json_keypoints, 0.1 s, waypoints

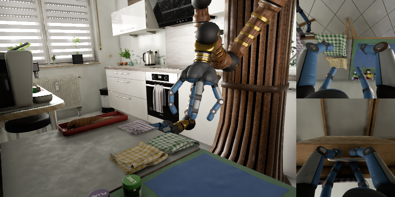R 639 -114 680, 100 0 -8, 6 71 70, 42, tips 0 -31 179, 31 0 179, 0 31 179, -31 0 179. L 644 166 886, 30 0 -95, -67 71 -21, 104, tips 0 62 179, 62 0 179, 0 -62 179, -62 0 179. Base. Camera 1173 630 1100, -58 -79 -22, -80 60 -5
{"right": {"points": [519.2, -114.1, 690.1, 637.0, -136.1, 658.5, 640.6, -92.3, 702.1], "thumb": [0.0, -31.0, 179.0], "index": [30.6, 0.1, 178.9], "middle": [-0.3, 30.5, 178.9], "ring": [-30.6, -0.4, 179.0]}, "left": {"points": [607.5, 166.3, 1000.8, 602.4, 210.5, 873.2, 685.4, 122.0, 899.7], "thumb": [0.0, 61.9, 178.7], "index": [61.5, -0.3, 178.6], "middle": [-0.3, -61.9, 178.9], "ring": [-61.5, 0.2, 178.9]}, "base": [0.0, 0.0, 0.000]}

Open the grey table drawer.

{"right": {"points": [524.2, -114.2, 690.4, 641.8, -135.9, 657.8, 645.7, -92.7, 701.1], "thumb": [0.0, -30.7, 179.4], "index": [30.8, 0.1, 179.0], "middle": [-0.3, 30.7, 179.0], "ring": [-30.9, -0.4, 179.1]}, "left": {"points": [607.5, 166.2, 1000.6, 602.1, 210.8, 873.1, 685.4, 122.1, 899.3], "thumb": [0.0, 62.1, 178.7], "index": [61.7, -0.3, 178.6], "middle": [-0.3, -62.1, 178.9], "ring": [-61.7, 0.2, 178.9]}, "base": [-0.1, -0.1, 0.000]}
